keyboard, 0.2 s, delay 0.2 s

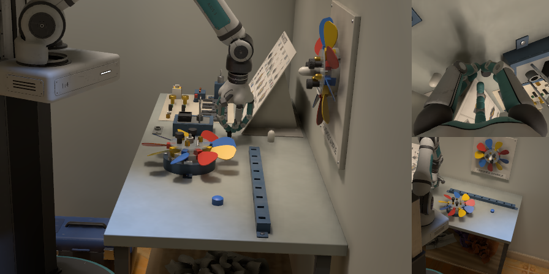R 100 570 1871, -4 98 18, -21 -19 96, 43, tips 0 -14 147, 14 -4 147, 22 30 147, -22 30 147, -14 -5 147. Camera 614, 1 31 95, 100 -3 0

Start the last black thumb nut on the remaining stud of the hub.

> a2 r7 w10 k4 l1 x1 thumb 0 -7 0 index 7 -2 0 middle 4 6 0 ring -3 6 0 little -6 -1 0
